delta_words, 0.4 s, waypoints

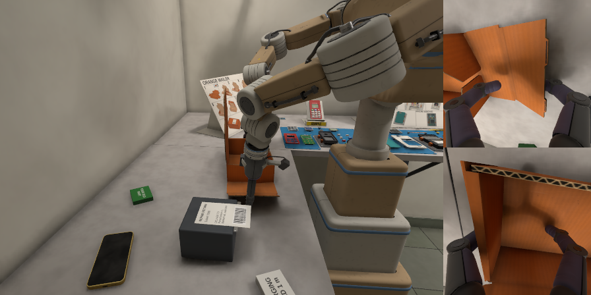R 91 393 893, -16 99 3, 7 4 -100, 86, tips 0 -47 146, 0 55 145. L 75 387 609, -4 96 29, -15 28 -95, 49, tips 0 34 132, 0 -32 132. Base. Camera 412, 0 38 93, 100 1 0

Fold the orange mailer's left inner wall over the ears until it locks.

R right 2 down 6 away 3 tipaway 2 open 1t500494500i500495502 L right 7 up 33 away 15 tipaway 2 cw 9 tipleft 4 open 10t500507506i500494507 B500500500
